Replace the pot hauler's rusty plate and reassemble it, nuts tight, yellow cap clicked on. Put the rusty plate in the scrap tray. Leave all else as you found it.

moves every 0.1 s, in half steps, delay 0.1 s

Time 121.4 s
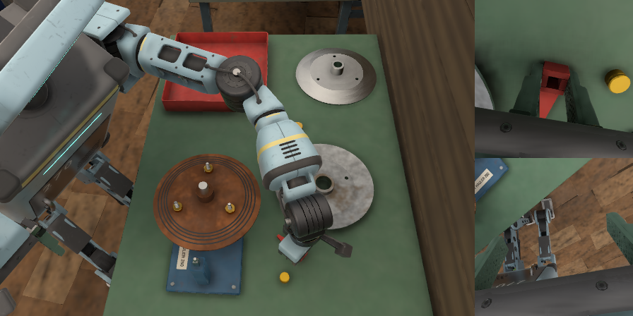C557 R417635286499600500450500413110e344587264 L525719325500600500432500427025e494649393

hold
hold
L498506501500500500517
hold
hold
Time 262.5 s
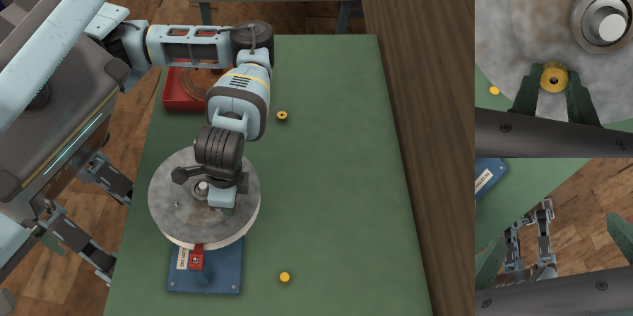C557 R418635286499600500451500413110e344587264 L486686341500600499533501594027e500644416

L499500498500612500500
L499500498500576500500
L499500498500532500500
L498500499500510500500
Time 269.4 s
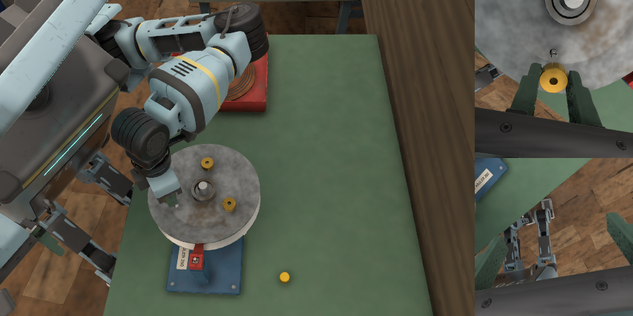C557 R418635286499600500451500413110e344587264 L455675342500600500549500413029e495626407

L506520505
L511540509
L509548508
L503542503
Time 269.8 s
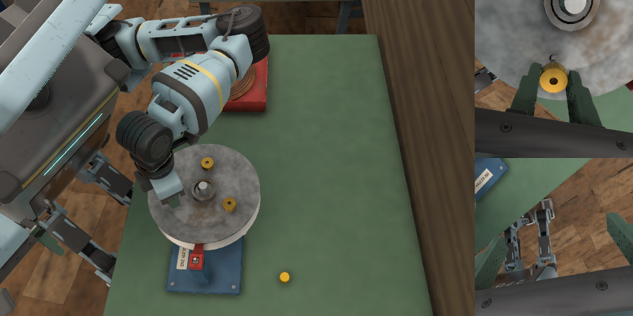C557 R418635286499600500450500413110e344587264 L456682343500600499549499413029e497630408

L500524500
L500508500
hold
hold
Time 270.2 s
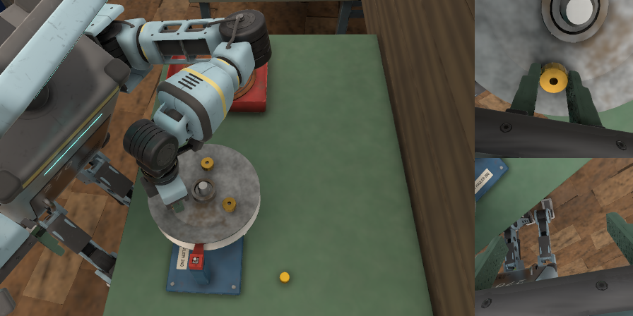C557 R417635286499600500450500413110e344587264 L456684343500600499549499413029e497632408

L500504500500548500500e499502498
L500504500500594500500
L500504500500612500500
L498504501502614499500
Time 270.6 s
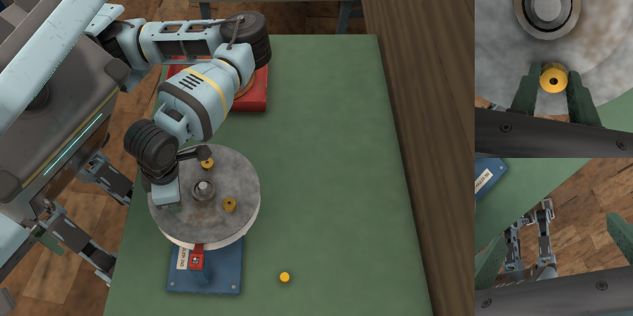C557 R417635286499600500450500413110e344587264 L456684343500600499497499400029e498634408

L498504501502614499500
L499504502500614500500
L499504502500616500500
L499504502502616499500e501516496
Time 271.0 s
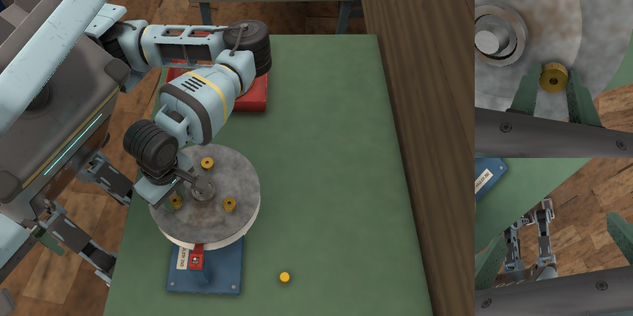C557 R417636286499600500450500413110e344587264 L456685343500600499423500436029e498638407

L499504502502614499500
L501504502502614499500
L501504502502614499500
L501502502502614499500e502510499
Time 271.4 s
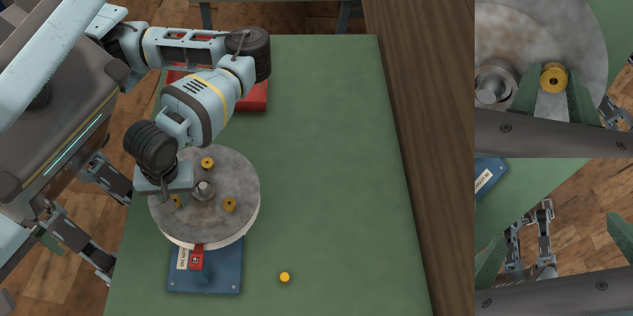C557 R417635286499600500450500413110e344587264 L456685343500600499403500525029e498641407

L501502502501614498500
L501502502499616498500
L501502502499616498500
L501502502499614498500
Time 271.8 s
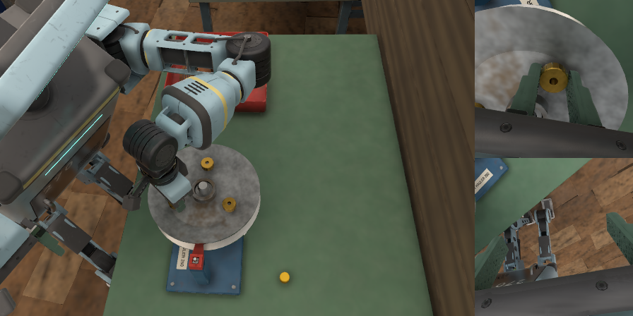C557 R417635286499600500451500413110e344588264 L456685343500600499446501584029e498644406

L502502501499614498500e500510500
L502502501499614498500
L502502499499614498500
L502502499499614498500
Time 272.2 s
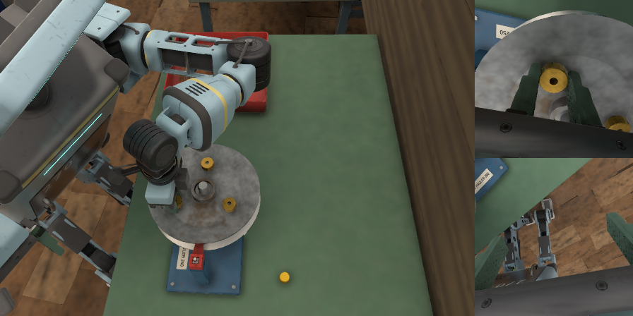C557 R417635286499600500451500413110e344587264 L456685343500600499527501596029e498646406

L502502499499614498500
L502502499499614498500
L502502499500614500500e501492504
L500502500500614500500e502478508
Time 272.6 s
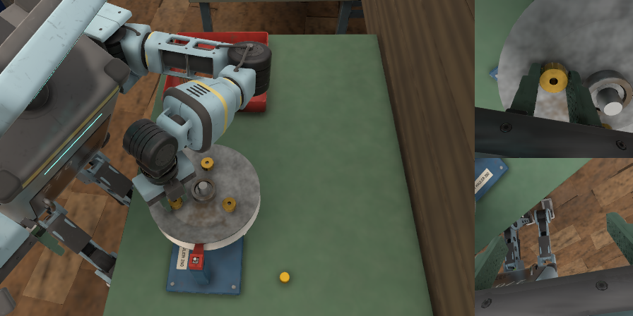C557 R417635286499600500451500413110e344587264 L456685343500600499590501543029e498648406

L500502500500614500500
L499502498500604500500
L499502498500566500500
hold
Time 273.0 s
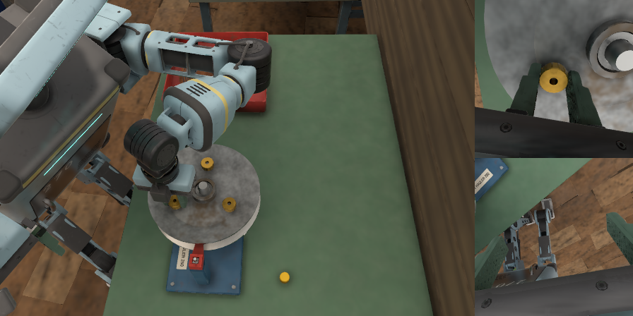C557 R418635286499600500451500413110e344587264 L456685343500600500597500475029e498647406

hold
L499502498500500500500
hold
L499502498500500500510
L499502498500498500508
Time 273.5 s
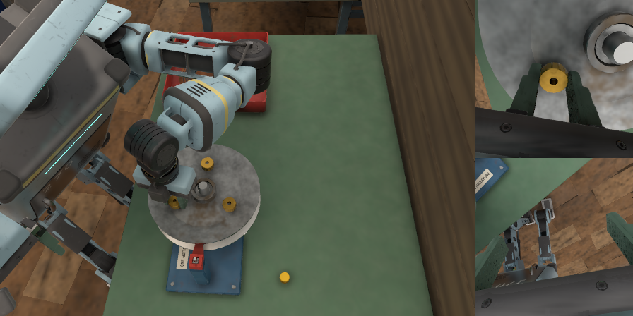C557 R417635286499600500451500413110e344587264 L456685343500600500596500472029e498647406

Le501492502
hold
L501498502499492498500
L501500502500454500500
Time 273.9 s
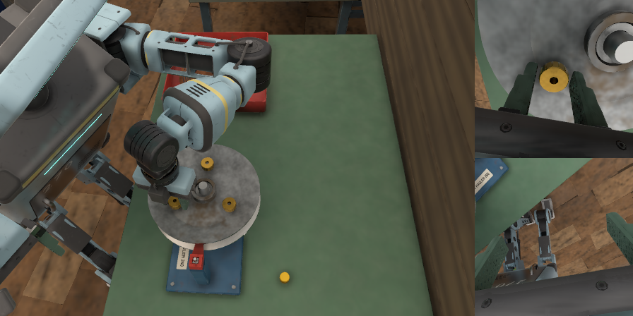C557 R417635286499600500450500413110e344587264 L456685343500600499597500475037e498646406

L500500500500412500500
L500500500500390500500
L500500500500388500500
L500500500500388500500e502484506
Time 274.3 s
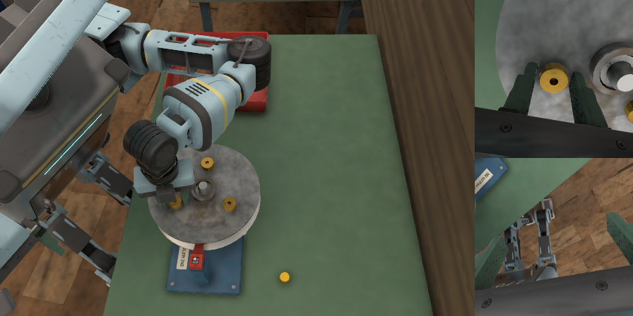C557 R418635286499600500451500413110e344587264 L456685343500600499593500537037e498645406

L500500500500386500500
L500500500500386500500
L500500500498388501500
L500500500498388501500e499484502
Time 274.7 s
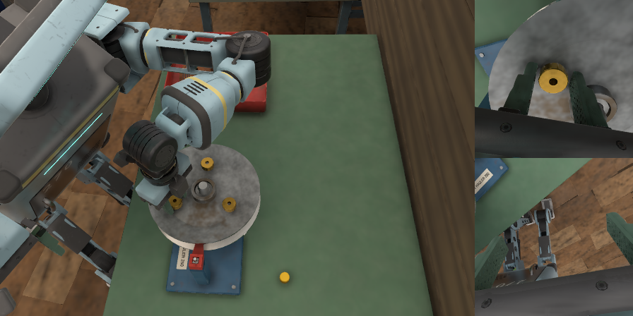C557 R417635286499600500450500413110e344587264 L456685343501600500533500594037e498642406

L500500500500386500500
L502500499500386500500
L500500500498388501500e499484504
L501500502500388500500
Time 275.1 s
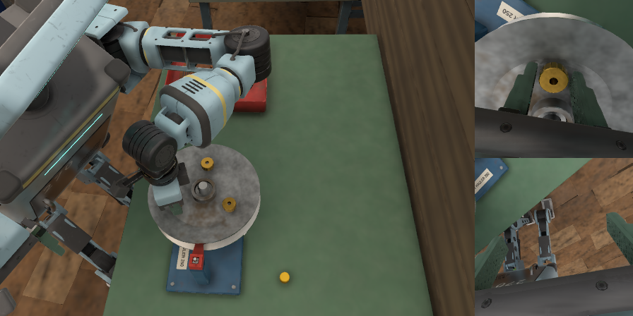C557 R417635286499600500451500413110e344587264 L456685343501600500451501587037e498638407

L500500500500388500500
L500500500498388501500
L500500500498386501500e497478505
L500500500500386500500
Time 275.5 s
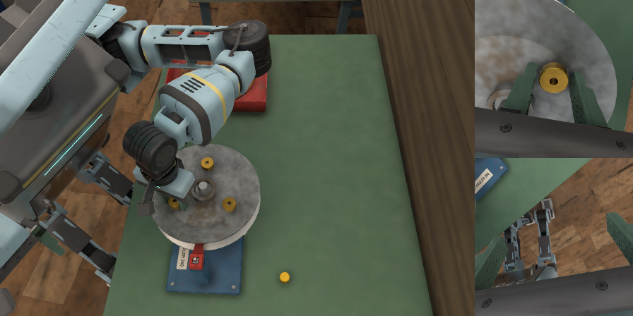C557 R417635286499600500451500413110e344587264 L456685343501600500402501522037e498635408

L500500500500388500500
L500500500500388500500
L500500500500388500500e497478505
L500500500500386500500
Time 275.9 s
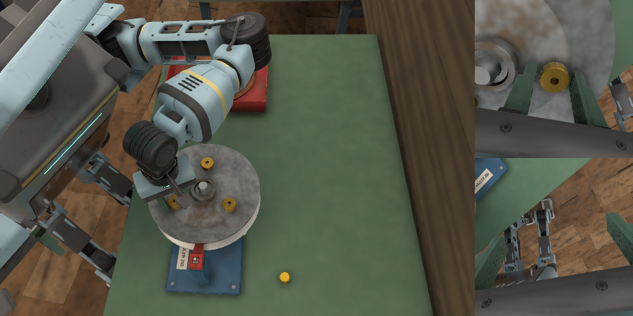C557 R418636286499600500450500413110e344587264 L456685343500600500419500442037e497631408

L500498500500386500500
L500500500500388500500
L500500500498388501500e495478506
L500500500500388500500
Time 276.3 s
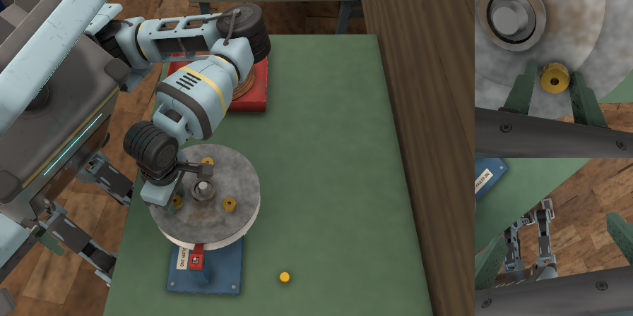C557 R418635286499600500450500413110e344587264 L456685343500600500490500401037e496627409

L500500500500394500463
L500500500500434500500
L500500500500476500500
hold
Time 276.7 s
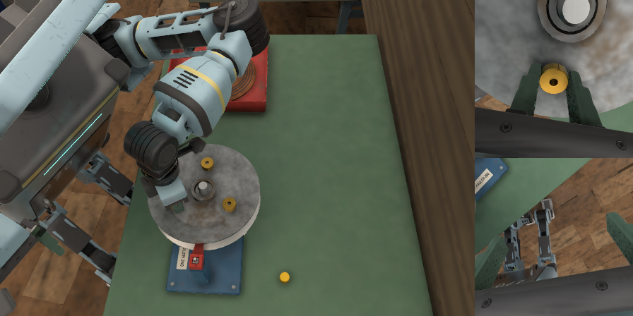C557 R418635286499600500450500413110e344587264 L456685343500600500549500413028e495624409

L501500502500508500500
L501500502500548500500
L501500502500590500500e504514501
L501500502500610500500
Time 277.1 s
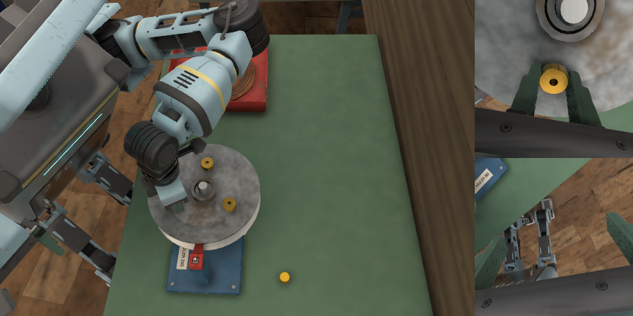C557 R417636286499600500450500413110e344587264 L456685343500600500527500404028e496626409

L501500502500614500500
L501498502500614500500
L501498502500614500500
L501498502500614500500e501512498
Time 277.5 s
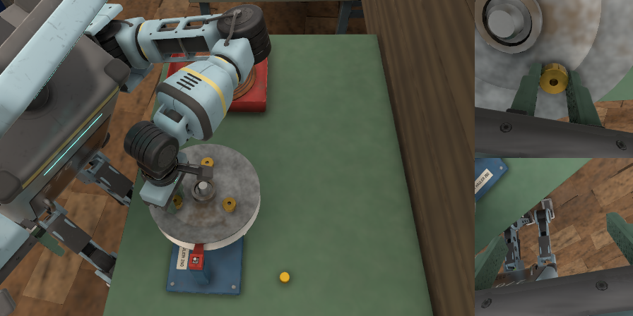C557 R418636286499600500450500413110e344587264 L456685343500600500447500415028e497631408

L501498502500614500500
L501498502500614500500
L501498502500614500500
L501498502500614500500
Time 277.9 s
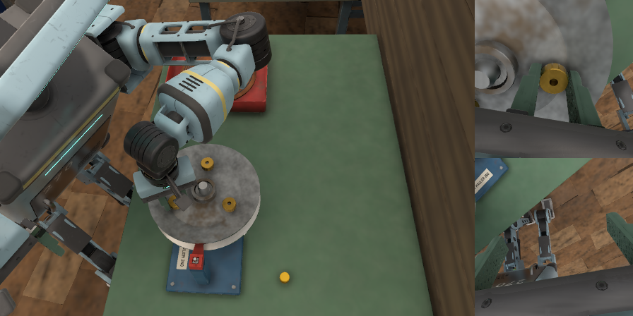C557 R417635286499600500451500413110e344588264 L456685343500600500401500484028e498635408

L501498502500614500500
L501498502500614500500e502510501
L501498502499614498500
L501498502499614498500
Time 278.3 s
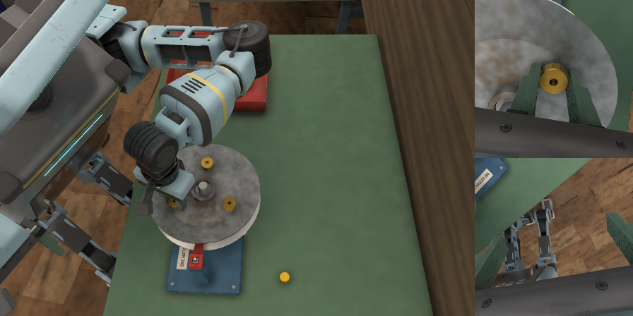C557 R418635286499600500451500413110e344587264 L456685343500600499423500563028e498638407

L502498501500614500500
L502496501500614500500
L502496501499612498500
L502496501499612498500e499506498
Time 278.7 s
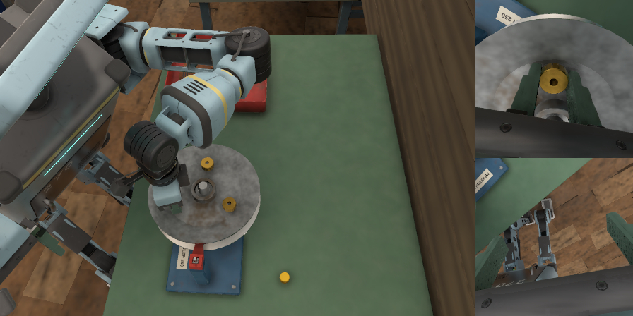C557 R417635286499600500450500413110e344588264 L456685343500600499496501600028e498642407

L502496499499614498500
L502496499499614498500
L502496499500612500500
L500496500500612500500
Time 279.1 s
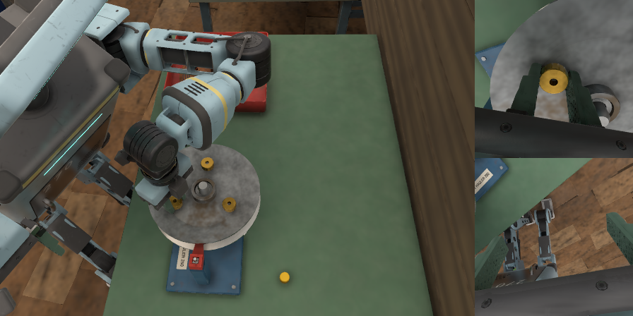C557 R417635286499600500451500413110e344587264 L456685343500600499572500569028e498645406

L500496500500614500500e499504498
L500496500500614500500
L500496500500604500500
L500496500500566500500
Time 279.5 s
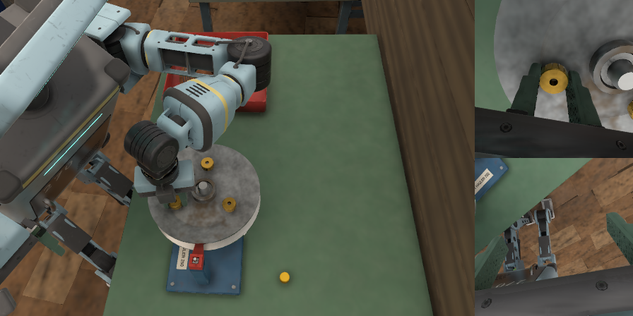C557 R418635286499600500451500413110e344587264 L456686343500600500600500492028e498647406

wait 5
L500494500
L498492501
hold
hold
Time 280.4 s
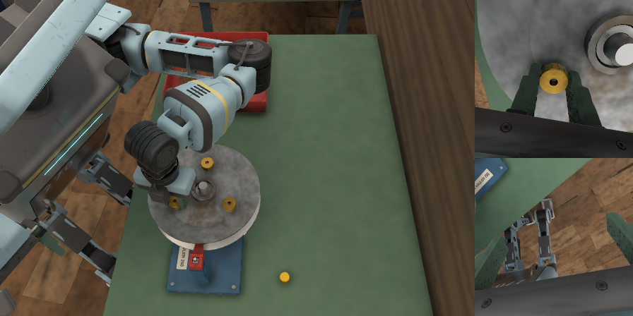C557 R418636286499600500450500413110e344587264 L456686343500600500596500473028e498647406

L498492501500502500510
L498492501500502500509
L500494500500500500500
hold
L500502500500474500500
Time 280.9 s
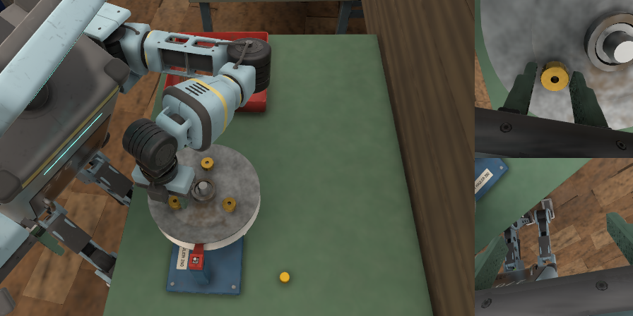C557 R417635286499600500450500413110e344587264 L456684343500600500596500473037e498647406

L500502500500430500500e503472510
L500502500500398500500e501456512
L501500502500388500500
L500500500500388500500
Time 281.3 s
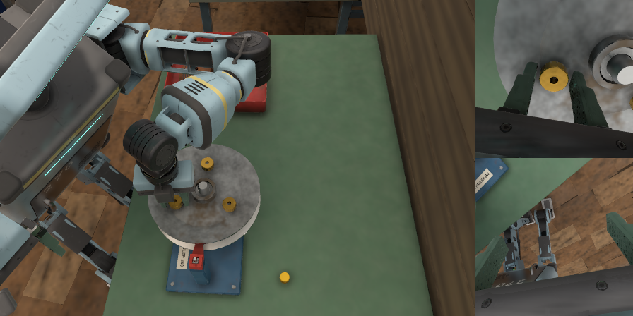C557 R417635286499600500451500413110e344587264 L456685343500600499596500528037e498640407

L500500500500388500500e499480502
L500498500498386501500
L501500502498386501500
L500500500500388500500
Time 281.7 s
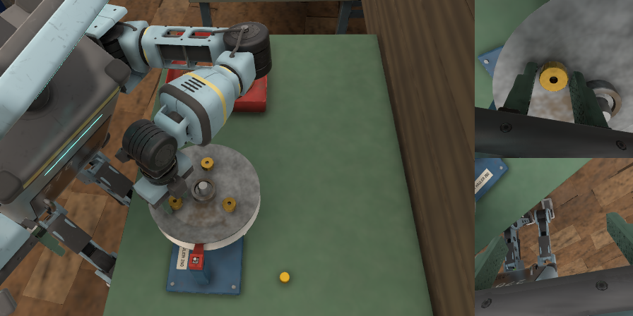C557 R417636286499600500450500413110e344588264 L456685343501600499543501590037e498637408

L500500500500388500500e496478501
L500500500500388500500
L500500500500388500500
L502500499498386501500
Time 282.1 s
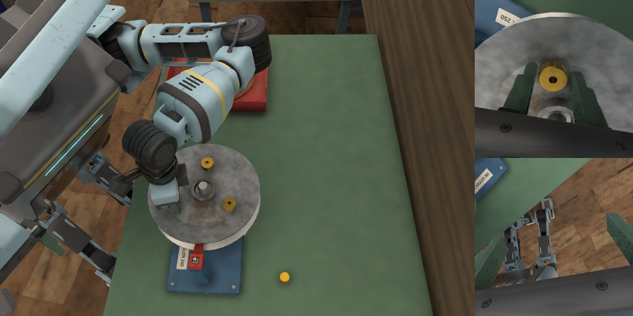C557 R417636286499600500450500413110e344588264 L456685343501600500461500592037e497633408

L500500500498386501500e497480505
L501500502500388500500e499488502
L500500500500392500500
L500502500500392500500
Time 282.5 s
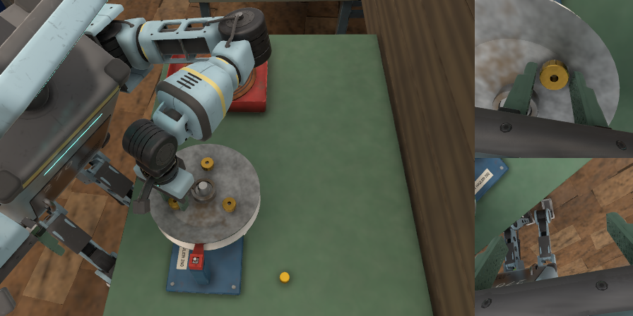C557 R417635286499600500451500413110e344587264 L456685343501600500405501533037e497631408

L500500500500390500500
L500500500500388500500e495476504
L500498500500386500500
L500498500500386500500
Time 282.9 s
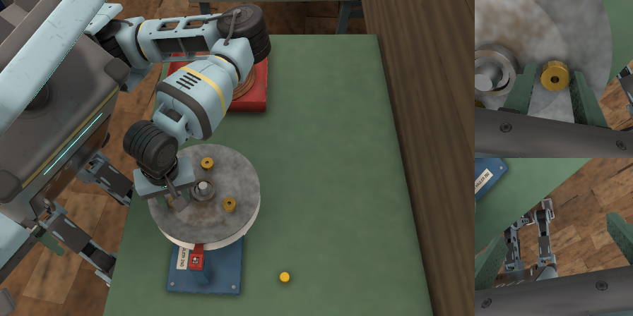C557 R418636286499600500450500413110e344587264 L456685343500600500412500452037e496626409

L500500500498388501500
L500502500500388500500e493474504
L500500500500388500500
L500498500500388500500
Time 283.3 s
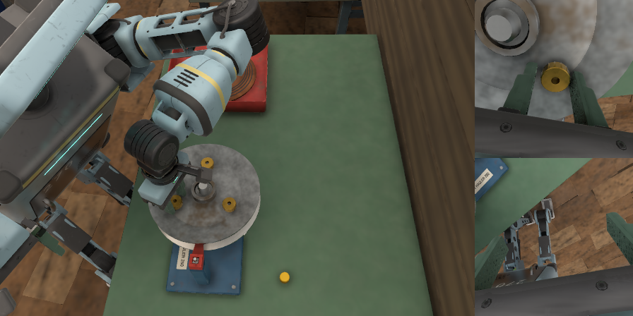C557 R418635286499600500451500413110e344587264 L456685343500600500478500403037e494621409

L501500502500386500500e488468503
L501500502500408500463e483462499
L500500500500452500500
hold
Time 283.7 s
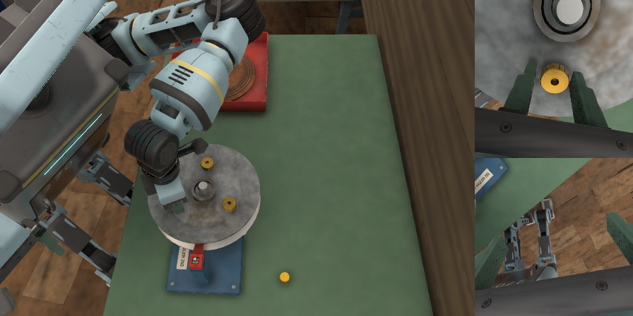C557 R418635286499600500451500413110e344587264 L456685343500600499547499412028e492615410

hold
L499500502500522500500
L498500501502566499500
L498500501502602499500
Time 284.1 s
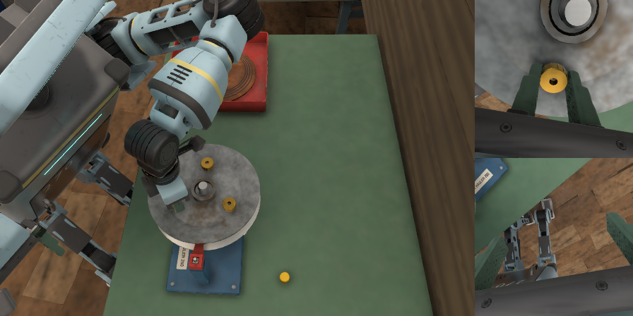C557 R418636286499600500450500413110e344587264 L457685343500600499539499408027e493617410

L499500502500614500500
L497500503502616499500e507522496
L497500503502616499500
L497500503500616500500
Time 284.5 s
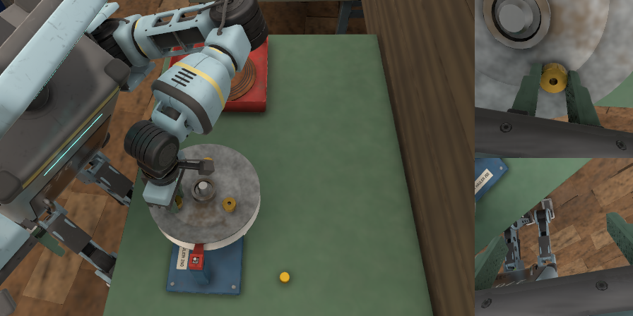C557 R418636286499600500450500413110e344587264 L457685343500600499458500409027e495622409

L497500505502616499500
L497500505502616499500
L499500504502614499500e506520498
L500500506502614499500
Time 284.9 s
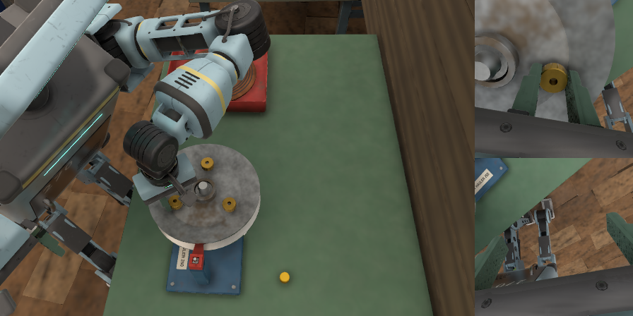C557 R418636286499600500450500413110e344587264 L456685342500600499404500471027e496628409

L500500506502616499500
L500500506502616499500e504518499
L502500506501616498500
L502500506501616498500
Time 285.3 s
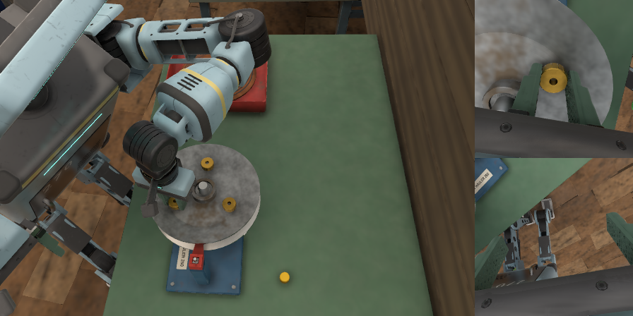C557 R417636286499600500450500413110e344588264 L456685343500600499415500552027e497632408

L504500505501616498500
L503500503499614498500e501514498
L503500503499614498500
L503500503499616498500
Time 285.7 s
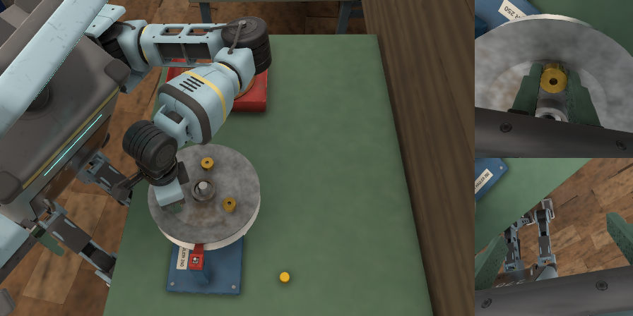C557 R417635286499600500451500413110e344587264 L456685343500600499482500598027e498636408

L504500501499616498500
L504500501499614498500e502514499
L504500501499614498500
L502500499499614498500
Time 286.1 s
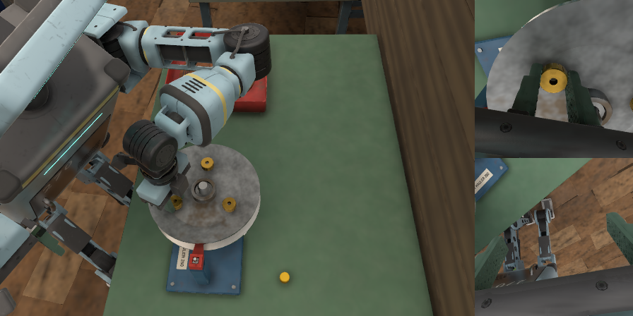C557 R417636286499600500450500413110e344587264 L456685343500600500570500571027e498640407

L502500499498614499500
L501500498498614501500e499508498
L501500498500614500500
L499500498500592500500
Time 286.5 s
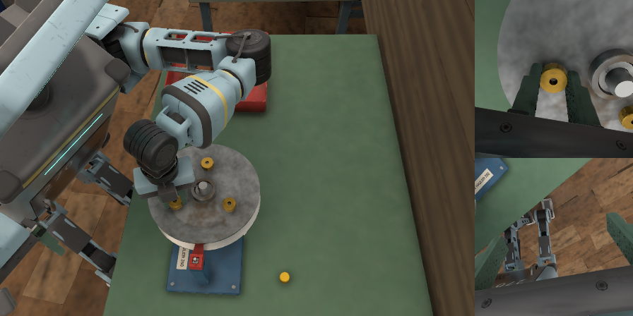C557 R418635286499600500451500413110e344587264 L456685344500600500600500504027e498642407

L499500498500546500500
hold
L499498498498502501500
hold
